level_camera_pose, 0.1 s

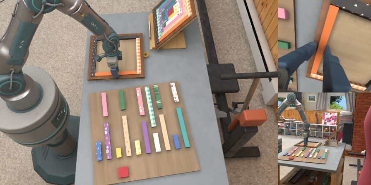R -163 1133 758, 1 100 -5, -4 5 100, 25. Base. Camera 1163, -3 88 48, 100 4 0
R459783439501600495496505600025 B500500500

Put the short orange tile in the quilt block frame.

R459783440501600495496505600025
